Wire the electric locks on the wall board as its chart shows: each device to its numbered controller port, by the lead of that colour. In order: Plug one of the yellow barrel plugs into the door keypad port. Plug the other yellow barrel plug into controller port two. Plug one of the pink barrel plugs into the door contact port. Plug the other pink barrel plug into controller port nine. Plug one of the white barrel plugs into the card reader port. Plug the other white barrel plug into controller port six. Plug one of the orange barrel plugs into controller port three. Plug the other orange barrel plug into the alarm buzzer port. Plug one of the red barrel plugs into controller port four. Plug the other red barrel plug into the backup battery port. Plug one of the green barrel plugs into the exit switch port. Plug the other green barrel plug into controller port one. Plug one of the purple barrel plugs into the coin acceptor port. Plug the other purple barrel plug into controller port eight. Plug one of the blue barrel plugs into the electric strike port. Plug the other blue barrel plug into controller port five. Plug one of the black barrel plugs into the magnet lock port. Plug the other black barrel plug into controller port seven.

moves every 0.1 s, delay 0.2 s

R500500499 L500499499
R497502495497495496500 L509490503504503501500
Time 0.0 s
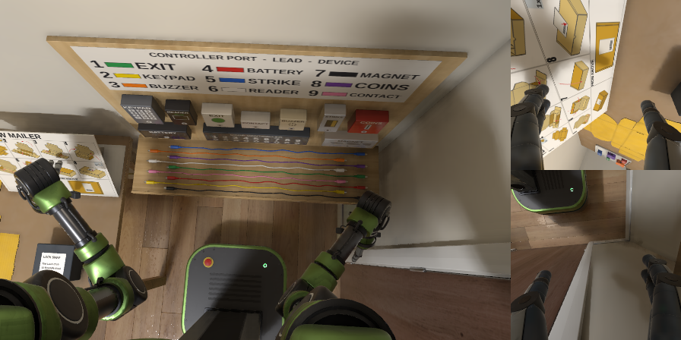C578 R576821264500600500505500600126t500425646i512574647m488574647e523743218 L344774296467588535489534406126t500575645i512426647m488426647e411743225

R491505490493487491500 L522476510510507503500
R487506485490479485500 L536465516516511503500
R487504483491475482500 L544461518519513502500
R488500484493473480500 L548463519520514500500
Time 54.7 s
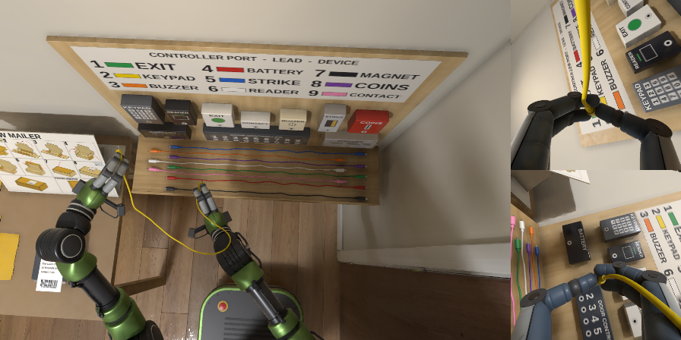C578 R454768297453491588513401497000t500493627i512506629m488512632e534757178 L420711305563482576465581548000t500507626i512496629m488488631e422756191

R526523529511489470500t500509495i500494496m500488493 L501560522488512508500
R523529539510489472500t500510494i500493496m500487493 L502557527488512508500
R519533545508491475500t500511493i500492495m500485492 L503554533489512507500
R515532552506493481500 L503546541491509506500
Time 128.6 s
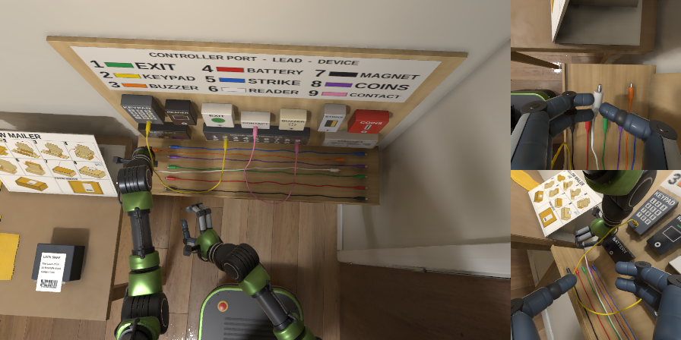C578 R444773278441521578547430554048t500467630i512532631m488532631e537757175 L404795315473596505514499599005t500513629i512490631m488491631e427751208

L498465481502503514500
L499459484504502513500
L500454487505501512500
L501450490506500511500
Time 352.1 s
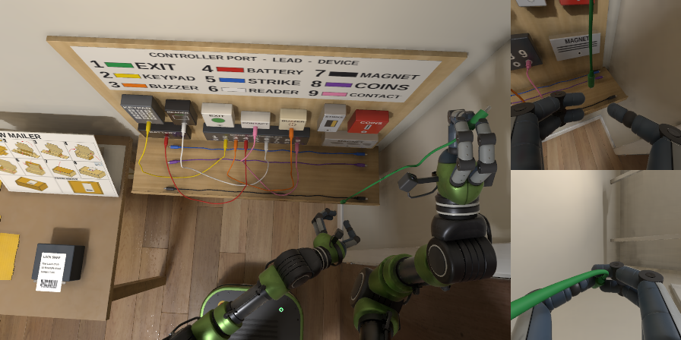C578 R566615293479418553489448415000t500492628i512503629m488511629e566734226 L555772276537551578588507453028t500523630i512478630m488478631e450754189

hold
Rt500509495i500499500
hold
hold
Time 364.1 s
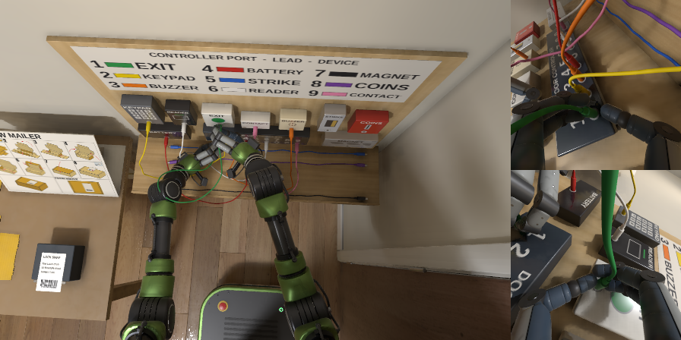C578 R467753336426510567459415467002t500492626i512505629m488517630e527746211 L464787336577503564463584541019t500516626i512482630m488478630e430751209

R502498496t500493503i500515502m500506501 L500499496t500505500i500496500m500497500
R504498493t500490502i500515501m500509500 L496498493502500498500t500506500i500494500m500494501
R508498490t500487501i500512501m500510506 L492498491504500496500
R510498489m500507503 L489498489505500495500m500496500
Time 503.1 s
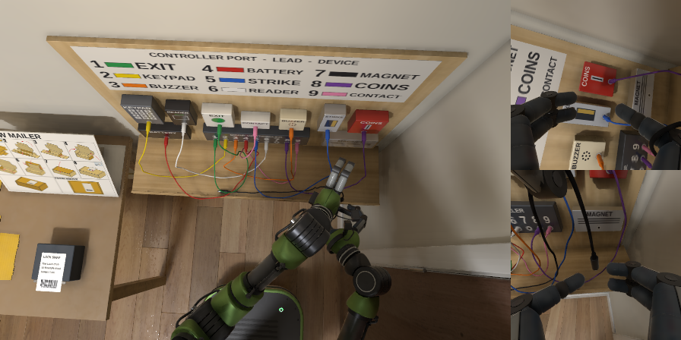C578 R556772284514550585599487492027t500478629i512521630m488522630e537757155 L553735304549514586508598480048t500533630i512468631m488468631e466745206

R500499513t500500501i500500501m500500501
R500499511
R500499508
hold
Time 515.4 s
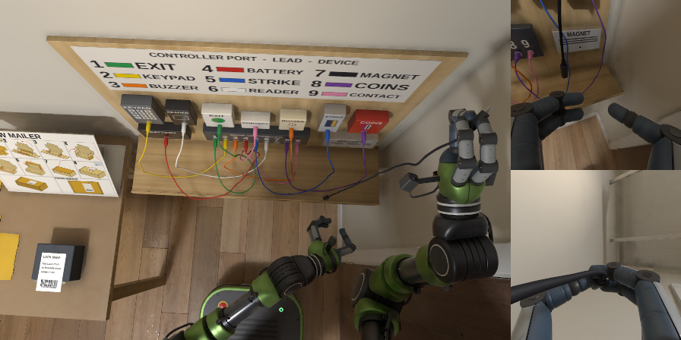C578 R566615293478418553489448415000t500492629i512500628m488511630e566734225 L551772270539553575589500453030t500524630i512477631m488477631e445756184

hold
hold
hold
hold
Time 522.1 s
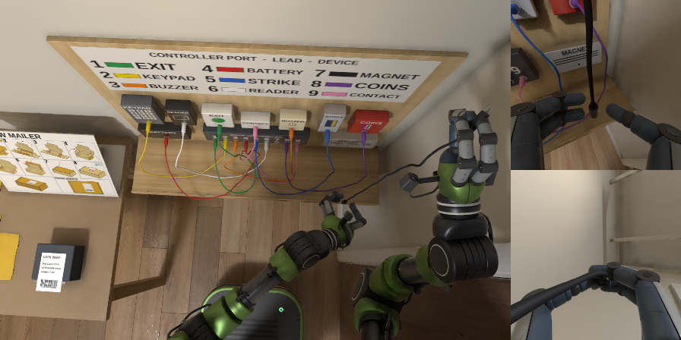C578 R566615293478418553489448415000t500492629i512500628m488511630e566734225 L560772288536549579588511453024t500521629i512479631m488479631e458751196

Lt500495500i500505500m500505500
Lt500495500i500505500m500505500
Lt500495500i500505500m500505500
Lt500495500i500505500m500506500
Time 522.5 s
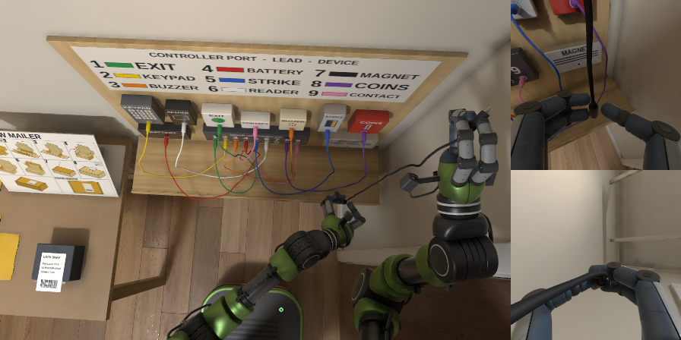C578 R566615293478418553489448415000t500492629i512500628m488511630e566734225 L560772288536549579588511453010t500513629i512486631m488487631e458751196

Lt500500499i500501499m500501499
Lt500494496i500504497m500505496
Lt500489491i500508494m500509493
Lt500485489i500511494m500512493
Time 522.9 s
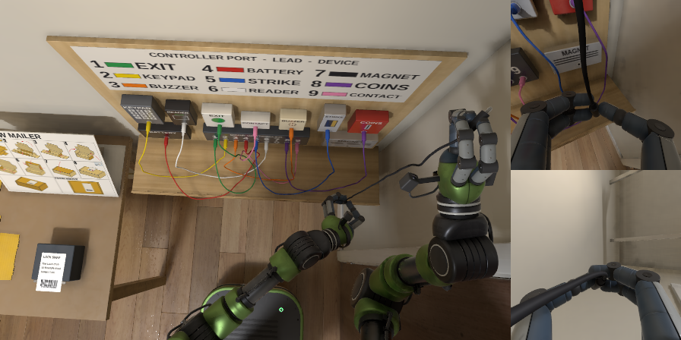C578 R566615293478418553489449415000t500492629i512500628m488511630e566734225 L560772288536549579588511453006t500512630i512489631m488489632e458751196

Lt500487491
Lt500489493i500508496
Lt500490494m500513492
Li500505498m500514492
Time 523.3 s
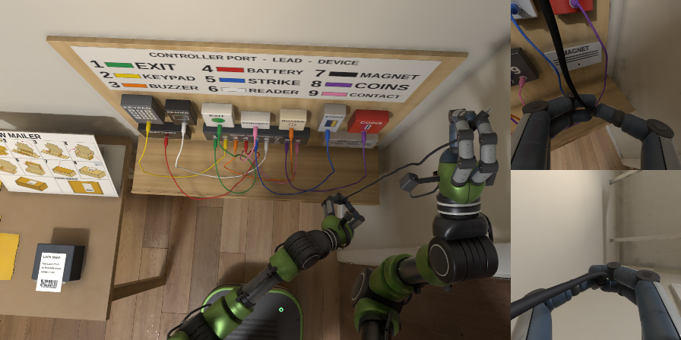C578 R566615293478418553489448415000t500492629i512500628m488511630e566734225 L560772288536549579588511453000t500508626i512493628m488489631e458751196

hold
hold
R498521499497503496500
R498543500494505492500 L498498499502500501500
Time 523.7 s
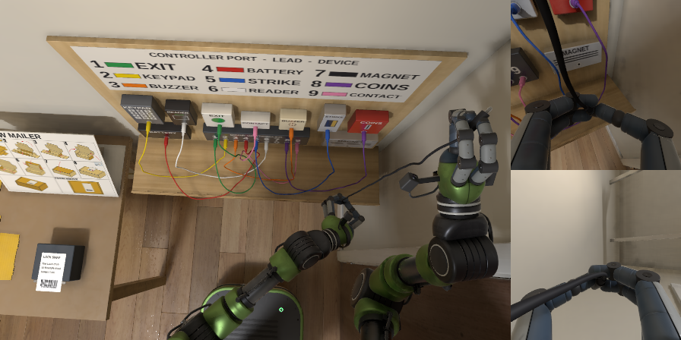C578 R566615293478418553489449415000t500492629i512500628m488511630e566734225 L560772288536549579588511453000t500508626i512494629m488489631e458751196

R498560500492506490500 L492494498510502506500t500490495i500505497m500515491
R498564500491506489500 L485489497520504511500
R497565500491506488500 L479485496527506514500
R496565500491506488500 L477484495529507516500
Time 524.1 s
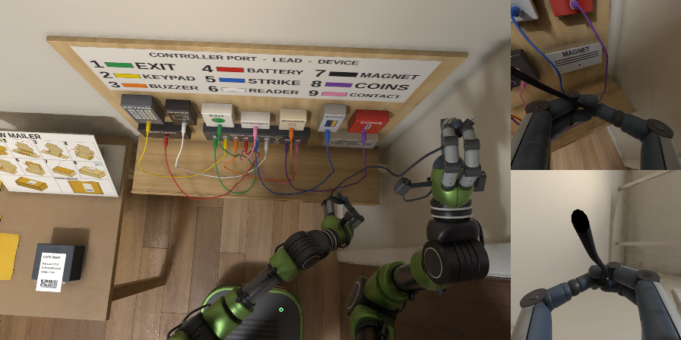C578 R566627293475422558482445418000t500492629i512500628m488511630e564740218 L559772288535548581587515453000t500508626i512494629m488489631e458751196

R496566500490505488500 L476484496530507517500
R497566501490504488500 L476487498530507518500
R498566501490504487500 L474491501529507519500
R499566501490504487500 L472495503529507520500
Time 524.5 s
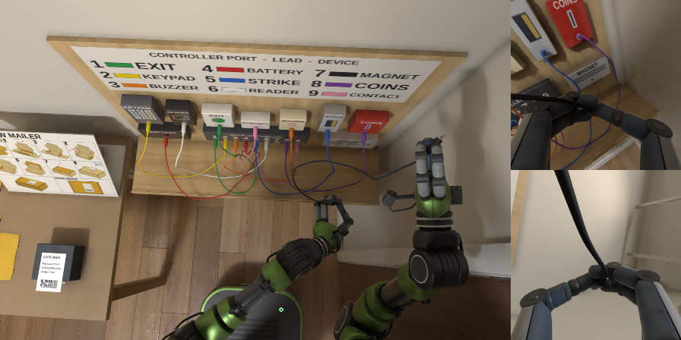C578 R565652294469434569467440427000t500492629i512500628m488511630e556751199 L551766287535524591577548458000t500507627i512494629m488489631e450754189

R498565501490503487500 L470499505528507521500m500515489
R498565501489502487500 L469504507527508522500
R497565501489502487500 L468506509526508522500t500488493i500507496m500514493
R498565501489501487500 L468507510525508523500
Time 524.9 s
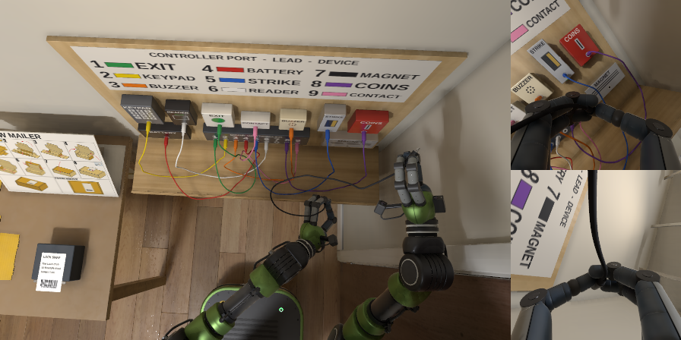C578 R565672295464446576457438435000t500492629i512500628m488511630e552755189 L543764288540504592561573470000t500507627i512494629m488489631e445756186

R498566501489501488500 L467508510524509524500
R498565501488501488500 L467507510523509525500
R498566501488500488500 L467508510522509526500
R498565501488499487500 L467507510521509527500
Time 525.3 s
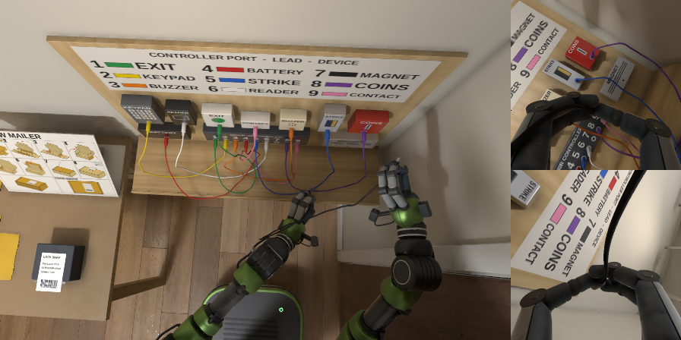C578 R565698296458464583445437445000t500492629i512500628m488511630e546757177 L532766292551489585533594493000t500507627i512495628m488488632e438757182

R498565501488499487500 L468509512520509528500
R498565501488498487500 L469510516519510528500
R498565501488498487500 L472516524518510528500
R498565502488497488500 L475522532517510528500
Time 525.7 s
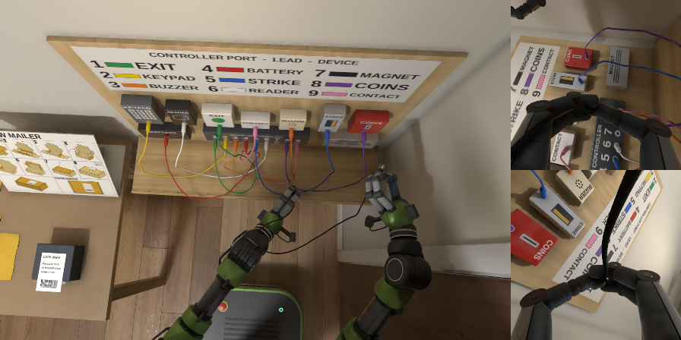C578 R564718297454480586437439452000t500492629i512500628m488511630e543758172 L522768295563487577506599512000t500507627i512495628m488488632e435757180

R499565503488496488500 L480528541516510528500
R499565505487495487500 L484532549514509525500
R499564508486494486500 L490532555510507519500
R499563511484493484500 L495528555506504512500
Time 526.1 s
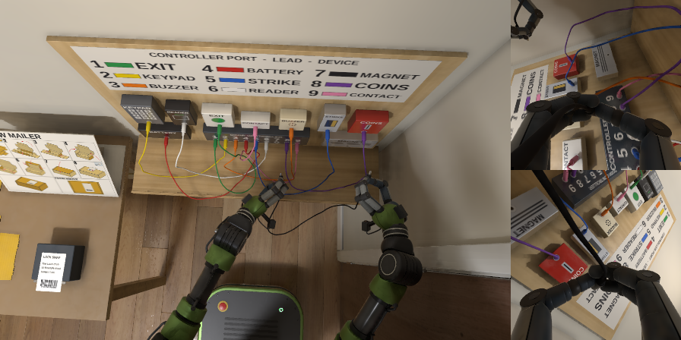C578 R564743298448501586429443458000t500492629i512500628m488511630e542758170 L513777306576497565474590535000t500507627i512495628m488488632e438756189

R499561516483491483500 L498518539
R499560521481489482500 L499508520
R499557527480487481500
R500553532480486481500 L499499500
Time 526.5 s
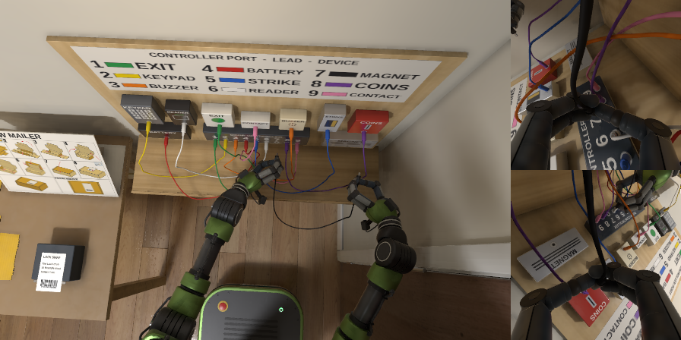C578 R564763302444522580424448461000t500492629i512500628m488511630e544757174 L512785322579502561464583543000t500507627i512495628m488488632e442753201

R501545541485489485500t500514490i500495496m500485493
R501536547490493491500
R501522536495497495500
R500510519
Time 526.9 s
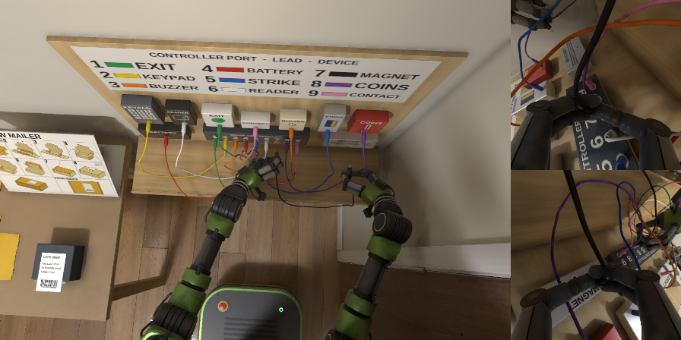C578 R564784314441551562420457459000t500493628i512500628m488512631e551753194 L512786323579503562463583543000t500507627i512495628m488488632e443752203

hold
hold
hold
hold
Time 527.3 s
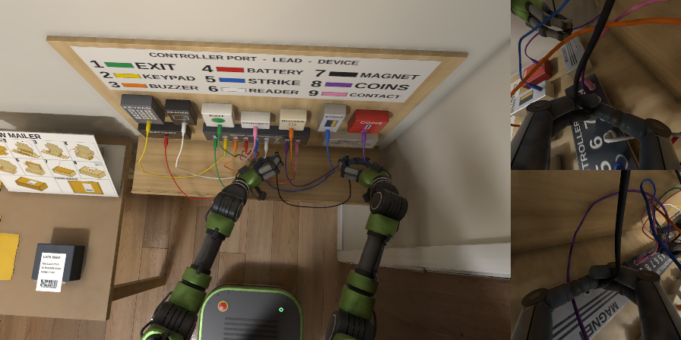C578 R564789321441555559419458459000t500495626i512500627m488513633e553752199 L512786324579503562463583542000t500507627i512495628m488488632e443752203

hold
hold
R500499504504498501500 L500499504500499500500
R501499509507496502500 L500499508500498500500
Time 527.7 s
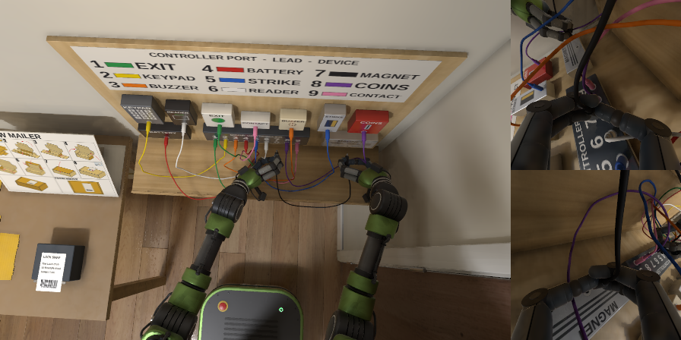C578 R564788321441555559419458459000t500495626i512500627m488513633e553752199 L512786324579503562464583543000t500507627i512495628m488488632e443752203

R502499512510494502500 L500500512500497499500
R502499514510494502500 L500500513
R501499511508495502500 L500501511500498499500
R500499509 L499499509
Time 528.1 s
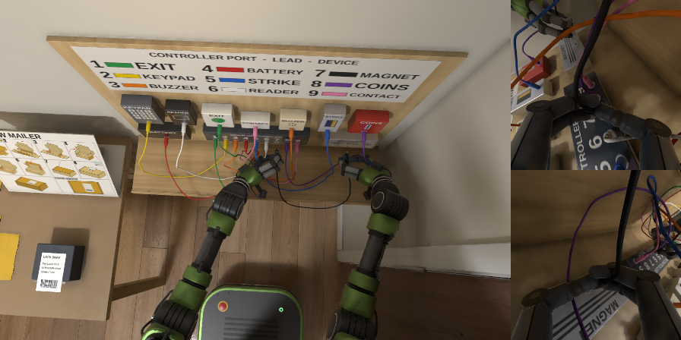C578 R564788324438550560422459453000t500495626i512500627m488513633e554751201 L512786326578503563463583542000t500507627i512495628m488488632e444751205

R500498507 L499500506
R500499505501500500500 L499499505
R500499505 L499500504
R501500505 L499500505
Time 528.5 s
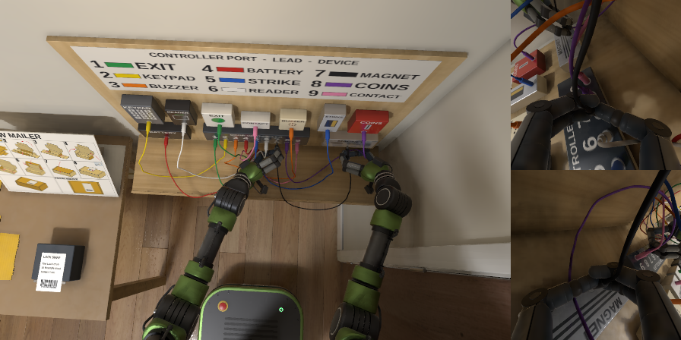C578 R564788328434545561424461447000t500495626i512500627m488513633e556749204 L512787330576502564463583541000t500507627i512495628m488488632e445750208

R501500506 L499501506
R501500507 L499501507
R501501508 L500501507
R501501509 L500501508
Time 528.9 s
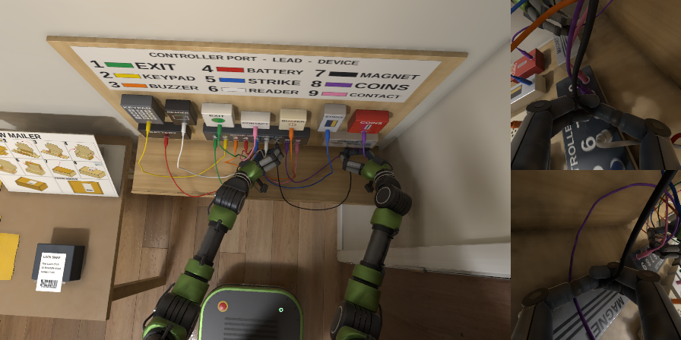C578 R565788329435545561424461447000t500496626i512500627m488514633e556749206 L512787331576502564463583541000t500506627i512495628m488487632e445749210

R501501511t500509494m500481490 L500501510
R501501512 L500501511
R500501512
L499502508
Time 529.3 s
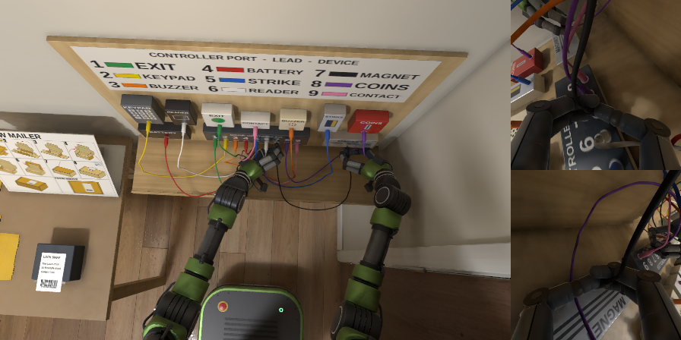C578 R565788329436545562424462448000t500497625i512501627m488515633e556748206 L512787331576502564463583541000t500506627i512495628m488487632e446748212

R501501511
L500503507
R502500511 L501503507
L502502506
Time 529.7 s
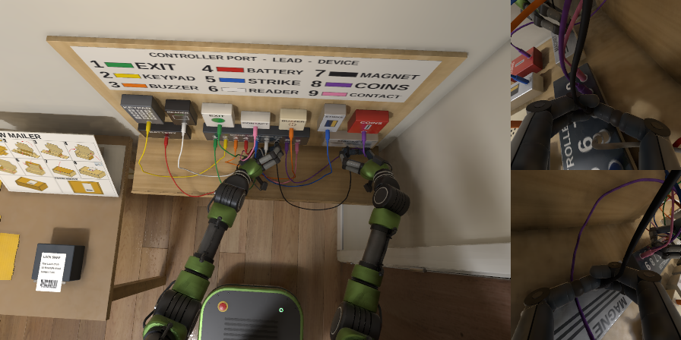C578 R565789329437545563422462449000t500497625i512501627m488515633e556748206 L512787332576502564463583542000t500506627i512495628m488487632e446748213

R501499511 L501501506
R500499511 L501500507
L500500507
R500500511 L500501507
hold
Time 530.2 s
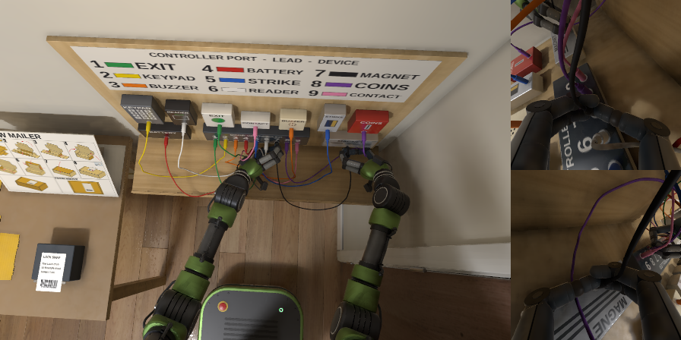C578 R565789329437545563422462450000t500497625i512501627m488515633e556748206 L512787332576502565463583541000t500505626i512495628m488486632e446748213

hold
R500500508500498500500
R500499504500500501500
R499499502500501503500
R499499501500501505500
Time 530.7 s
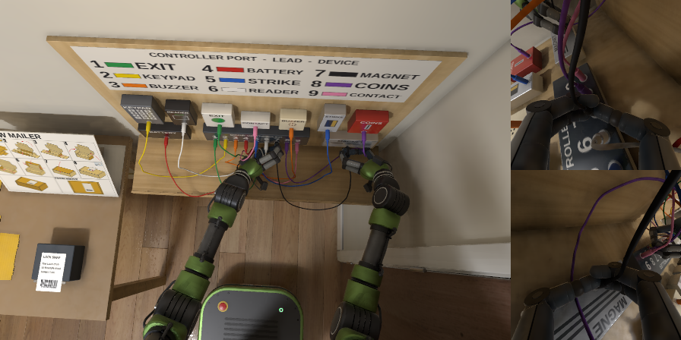C578 R565789329437545564422462450000t500497625i512501627m488515633e556749206 L512787333576502565463583541000t500505626i512495628m488486632e446748213

R499500501500501508500
R499500501500501510500
R499500501501502511500
R499500501501502511500
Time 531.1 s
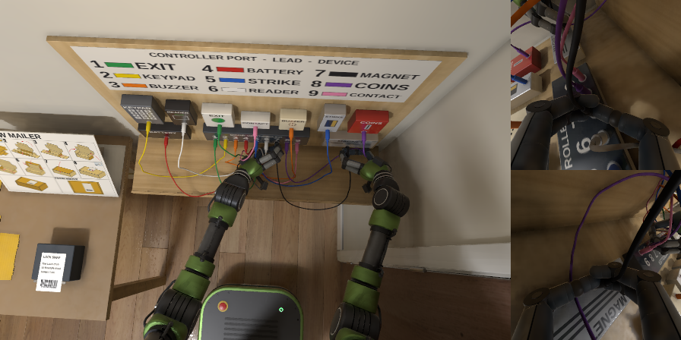C578 R565788329436540565424457451000t500497626i512501627m488515633e555749205 L512787333576502565463583541000t500504626i512495628m488485631e446748212

R499501502501502511500
R499501503500502509500
R499501504500502506500
R500500506500501503500
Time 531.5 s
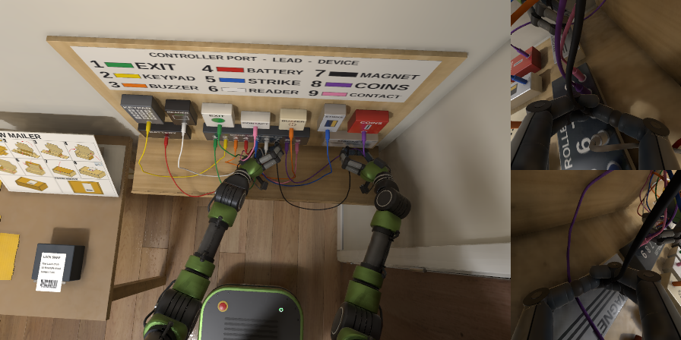C578 R564788329432530567429448452000t500496626i512501627m488515633e557749205 L512787333576502565463583541000t500504626i512495628m488485631e446748212

R500500508
R501501509
R501501509
R501501509
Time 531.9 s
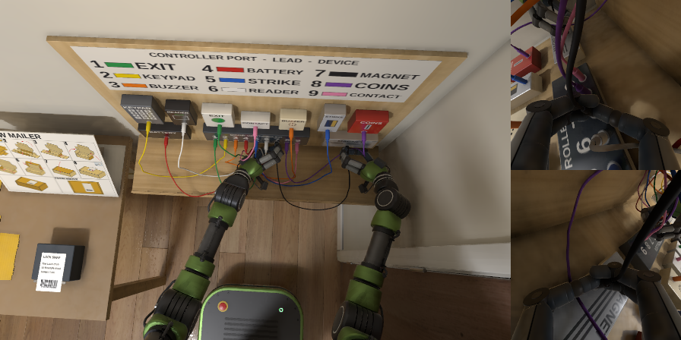C578 R564788330432528568430446453000t500497625i512501627m488515633e557748206 L512787333576502565463583541000t500504626i512495628m488485631e446748213

R500501508
hold
R500501507
R501501507
R502500507
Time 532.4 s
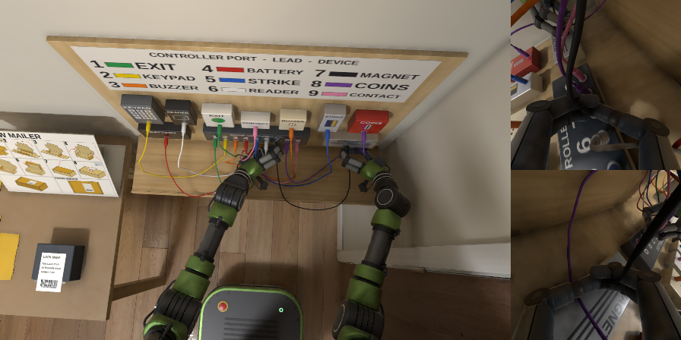C578 R564788331432528568430446453000t500498624i512501627m488515633e557748207 L512787333576502565463583541000t500504626i512495628m488485631e446748213

R502499507
R501499507
R500499507
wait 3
R500499505t500504497i500497498m500482490 L500500504500500500500t500493495i500505497m500516493
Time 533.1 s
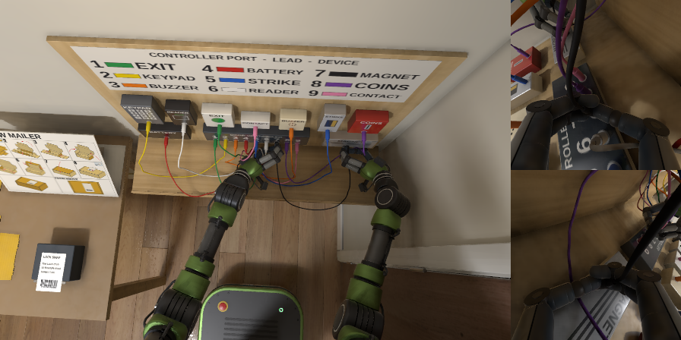C578 R564788331432528568430446453000t500498624i512501627m488515633e557748207 L512787333576502565463583541000t500504626i512495628m488485631e446748213

R500499503500500500500t500493502i500508502m500493494 L500499503t500504500i500495500m500505496
R500499502t500482505i500518504m500505497 L500499502t500517503i500484502m500494499
Rt500478506m500510498 Lt500519504m500490500
R500499501500500500500t500477505i500517502m500510498 L499500500t500520503i500480503m500489500
Rt500478505m500508499 L499499499500500500500t500518503m500493500
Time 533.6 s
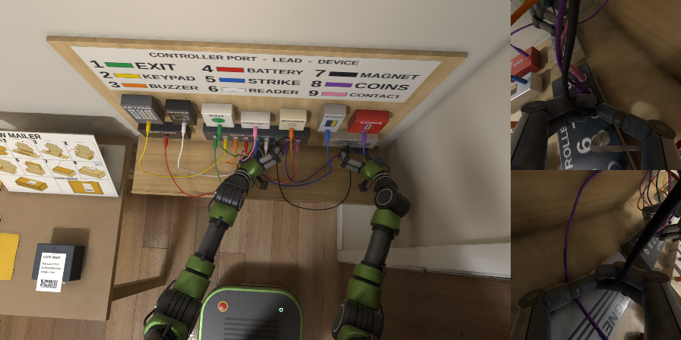C578 R564789331433529568430446453006t500491625i512511629m488518631e557748207 L512787333576502565462583541011t500513627i512488629m488482630e446748212

Rt500483503m500503500 L499499499t500516503i500494500m500497500
R499497499t500487501i500505500m500503500 L498499497t500512501i500496500m500497500
R501496494500499496500t500486500i500508500m500506500 L495499493t500512500i500494500m500494500
R503494489500500493500 L491498490i500495500
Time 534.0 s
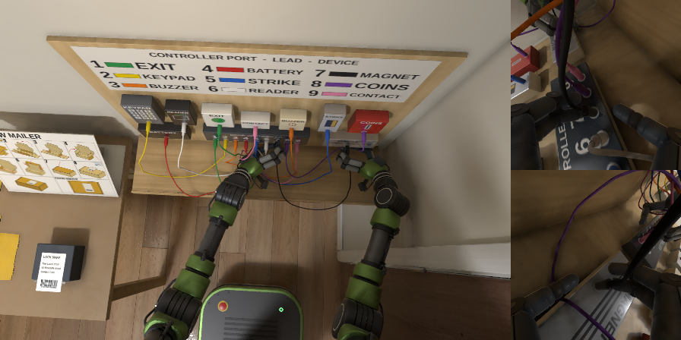C578 R564789332433528568430446453041t500468630i512524630m488526630e557748206 L512787334576502565462583541041t500532630i512473631m488474631e446748212

R505493486500500491500t500494499i500505500 L488498489
R505491485500500490500t500496499 L487498488t500503499
R503489481500500491500t500497499 L487497484t500502499
R500486476500500493500t500498499 L487494479t500501499
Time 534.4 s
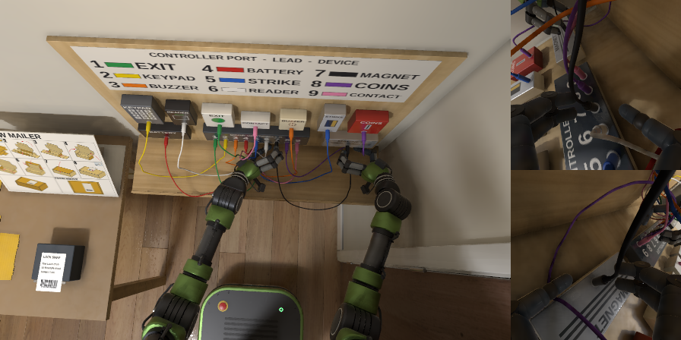C578 R566788328435533568426451453053t500461630i512531631m488532630e556750203 L509787331576502565462583541053t500538630i512468631m488469631e444750209

R496484469500500495500t500501499 L489489472t500501499
R494481465500500496500t500504500 L490485466t500500499
R493480463500499496500t500504500 L492482461t500499500
R493480462500499497500 L492481460
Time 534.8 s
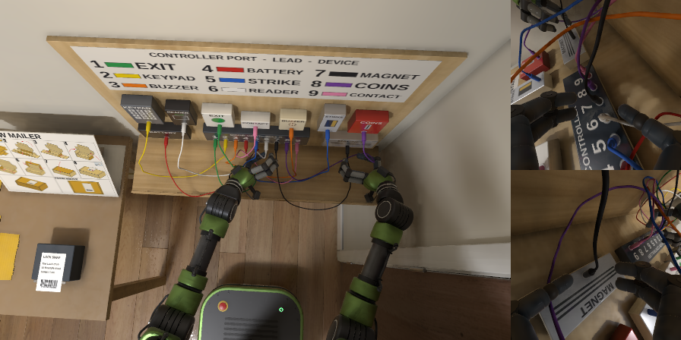C578 R566783320438539568422457454052t500463629i512532631m488532630e553753196 L505785324576503565462583541052t500537629i512468631m488468631e441753201

R493480463500499497500 L492480459t500498500
R493480463500500497500t500501500 L492480460t500497500
R493480463500500497500 L492481460
R494481464500500497500 L493482462
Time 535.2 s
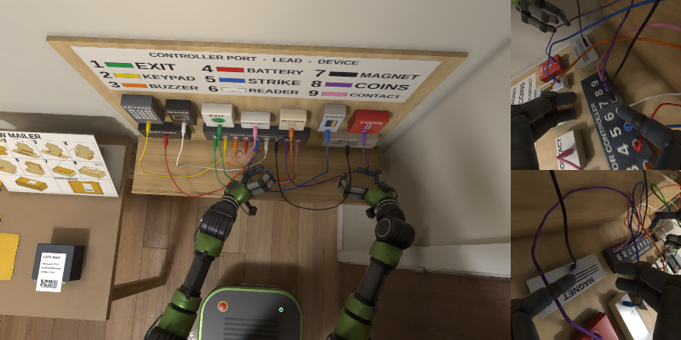C578 R564777308439541568421461453049t500466630i512532631m488532630e549756185 L503779310576503565462583541050t500536629i512468631m488468631e437756188

R495486474 L495487473
hold
L499497495
hold
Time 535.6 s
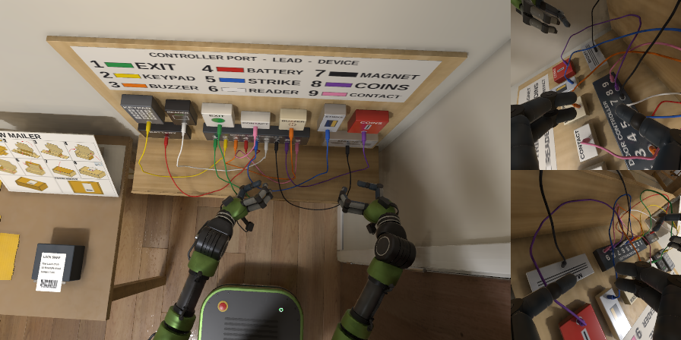C578 R562771297441543568419463454048t500467630i512532631m488532630e545757175 L501773299576503565462583541048t500534629i512468631m488468631e432758176

hold
hold
R497497494500505511500t500494508i500506508m500505508 L499495488t500506508i500494508m500494508
R494496490499510523500 L498492477
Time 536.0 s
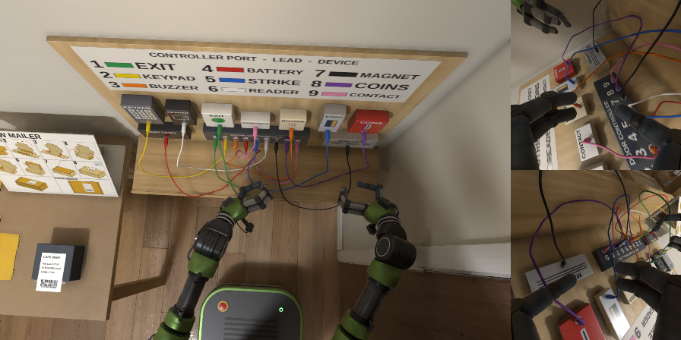C578 R562771297441543568420463454048t500467630i512532631m488532630e544757175 L501773299576502565462583541048t500534629i512468631m488468631e432758175

R492496487499514532500m500505506 L497489469
R491495487498516534500 L497488467
R490495487498516534500 L497487466t500500501
R490495487497516534500 L495486465
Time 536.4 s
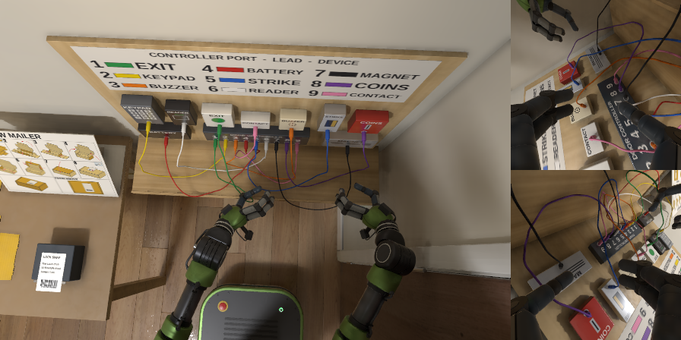C578 R561770294440529574427443463060t500461637i512538638m488538638e543758171 L501771292576503565462583541060t500540637i512462638m488462638e430758171

R490496487496516534500 L491483463
R490495486494517534500 L488480460
R490494486494517534500 L485478458
R490494486493517534500 L485479460
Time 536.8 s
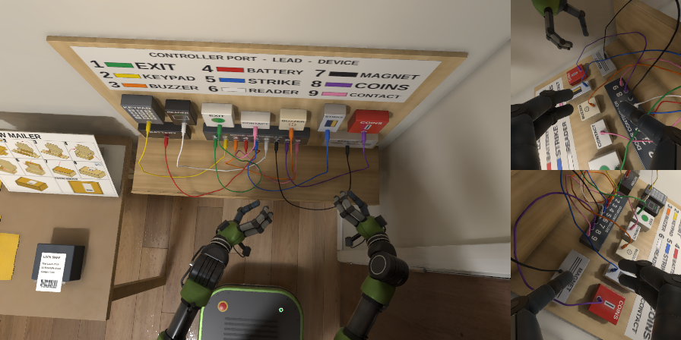C578 R558768291448510585450416478060t500461638i512538638m488538638e539758164 L499766280576503565462583541060t500540637i512462638m488462639e425757161

R489494487492517534500 L489485471
R489494487491517533500
R490493488490518532500
R490494487489518532500 L500499499
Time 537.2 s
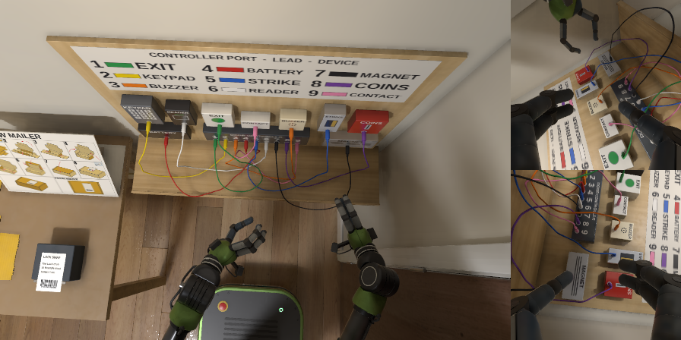C578 R554765286467500594488401495060t500461638i512538638m488538638e535756155 L494759268576503565462583541060t500540638i512462638m488462639e418753149

R490493487488518532500
R489492487488518532500
R489492487487518531500
R490492488486518530500
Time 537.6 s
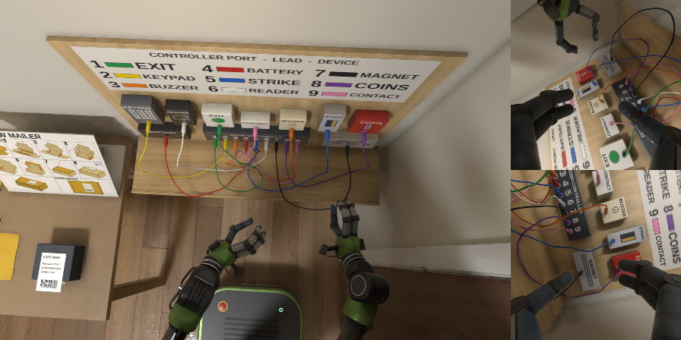C578 R551763282487505599526404508060t500461638i512538638m488538638e534755148 L494759268576502565462583541060t500540638i512462638m488462639e417753149

R490492488485518530500
R490492488484518529500
R490492488483519529500
R491492488483518527500
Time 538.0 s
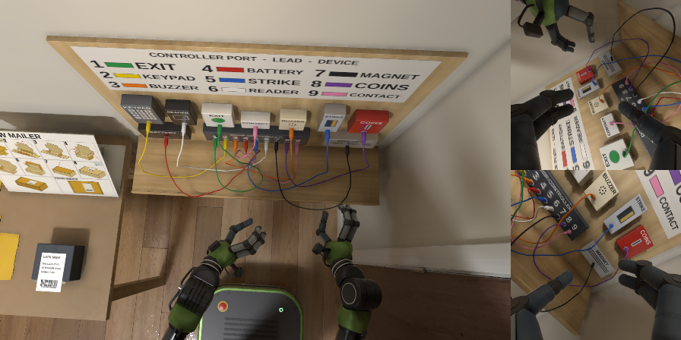C578 R549761278502518598555418514060t500461638i512538638m488538638e535754145 L494759268576502565462583541060t500540638i512462638m488462639e417753149

R493494492488513519500
hold
R499499498
hold
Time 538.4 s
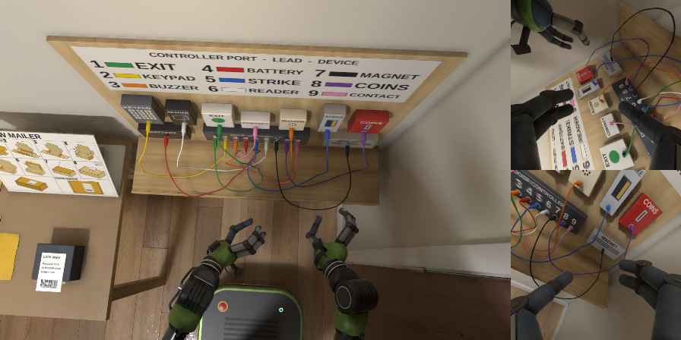C578 R546759275513537592578439514060t500461638i512538638m488538638e537755145 L494759268576502565462583541060t500540638i512462638m488462639e417753149

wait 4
L501500499
hold
hold
hold
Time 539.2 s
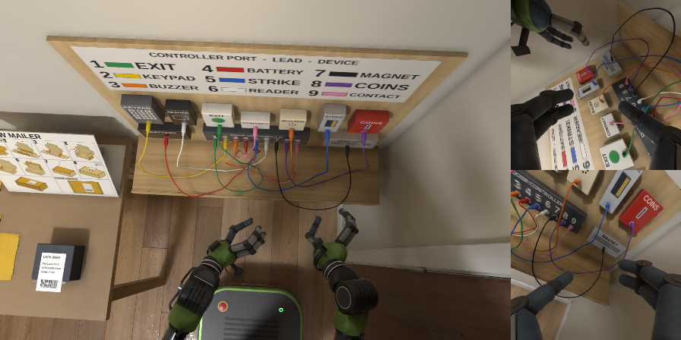C578 R546760275513538592579440514060t500461638i512538638m488538638e537755146 L494759268576502565462583541060t500540638i512462638m488462639e417753149

hold
hold
hold
hold
